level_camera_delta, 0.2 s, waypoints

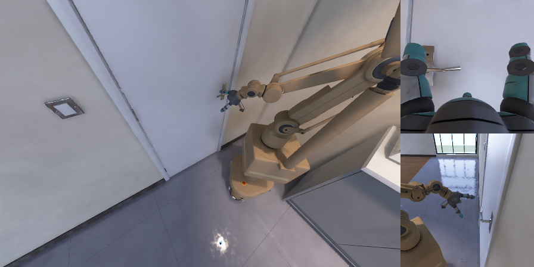R 191 450 725, -49 69 53, -87 -36 -33, 133, tips 0 -80 120, 70 40 120, -70 40 120. Camera 1486, 0 74 67, 100 1 0

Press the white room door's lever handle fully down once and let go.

R500508524500500500500i500500500
